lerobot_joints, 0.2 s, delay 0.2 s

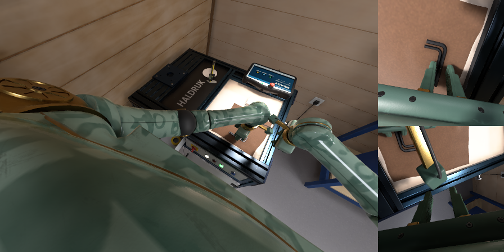R joints 50 35 -69 106 65 -99 6, 479 -149 1022, 42 0 -91, 91 -2 42, 33. L joints 43 -7 -51 56 61 -109 -14, 456 -17 921, 0 1 -100, -100 8 0, 20. Torso joints 498. Base. Head 34 60. Camera 79 37 1519, 41 28 -87, 57 -82 0
{"right_j1.pos": 50.2, "right_j2.pos": 34.9, "right_j3.pos": -69.1, "right_j4.pos": 106.2, "right_j5.pos": 64.8, "right_j6.pos": -99.3, "right_j7.pos": 5.9, "right_grip.pos": 30, "left_j1.pos": 42.6, "left_j2.pos": -7.4, "left_j3.pos": -51.4, "left_j4.pos": 56.3, "left_j5.pos": 61.3, "left_j6.pos": -108.6, "left_j7.pos": -13.8, "left_grip.pos": 18, "t1.pos": 498.4, "forward.pos": 0.0, "left.pos": 0.0, "turn_left.pos": 0.0, "pan.pos": 34.5, "tilt.pos": 60.2}

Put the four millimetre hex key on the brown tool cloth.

{"right_j1.pos": 50.2, "right_j2.pos": 34.9, "right_j3.pos": -69.1, "right_j4.pos": 106.1, "right_j5.pos": 64.8, "right_j6.pos": -99.2, "right_j7.pos": 5.8, "right_grip.pos": 30, "left_j1.pos": 41.9, "left_j2.pos": -5.3, "left_j3.pos": -48.6, "left_j4.pos": 65.2, "left_j5.pos": 66.4, "left_j6.pos": -119.6, "left_j7.pos": -7.6, "left_grip.pos": 22, "t1.pos": 498.4, "forward.pos": 0.2, "left.pos": -0.2, "turn_left.pos": 0.0, "pan.pos": 34.5, "tilt.pos": 60.2}
